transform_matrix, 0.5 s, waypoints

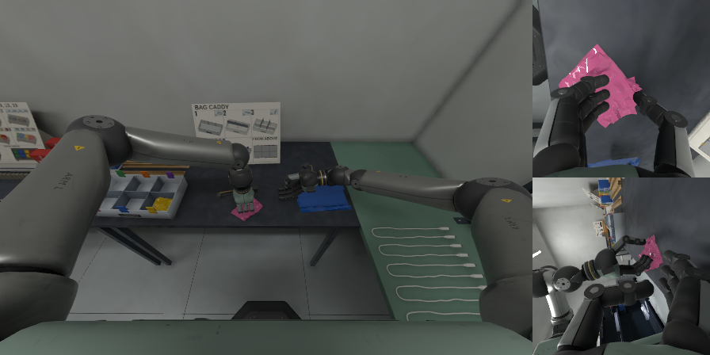R 579 -54 880, 0 98 -21, 0 -21 -98, 21, tips 0 27 111, 23 66 147, 0 66 146, -23 65 147. L 554 88 783, 20 3 -98, 97 16 20, 34, tips 0 27 145, 23 -26 146, 0 -24 147, -23 -25 147. Base. Head 0 49. Camera 134 -1 1430, 66 0 -75, 0 -100 0
right matrix: 1.000 -0.002 0.001 0.579 -0.001 -0.211 0.978 -0.054 -0.002 -0.978 -0.211 0.880; gripper: 0.021; thumb: 0.000 0.027 0.111; index: 0.023 0.066 0.147; middle: 0.000 0.066 0.146; ring: -0.023 0.065 0.147
left matrix: -0.161 0.966 0.201 0.554 0.987 0.158 0.029 0.088 -0.004 0.203 -0.979 0.783; gripper: 0.034; thumb: 0.000 0.027 0.145; index: 0.023 -0.026 0.146; middle: 0.000 -0.024 0.147; ring: -0.023 -0.025 0.147
base: 0.000 0.000 0.000
head: 0.000 0.852

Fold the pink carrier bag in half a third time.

right matrix: 1.000 -0.001 0.001 0.579 -0.001 -0.215 0.977 -0.054 -0.001 -0.977 -0.215 0.880; gripper: 0.020; index: 0.023 0.065 0.147; middle: 0.000 0.065 0.146; ring: -0.023 0.066 0.146
left matrix: -0.488 0.854 0.178 0.538 0.873 0.480 0.093 0.089 -0.006 0.201 -0.980 0.781; gripper: 0.035; index: 0.023 -0.026 0.147; middle: 0.000 -0.027 0.147; ring: -0.023 -0.027 0.147
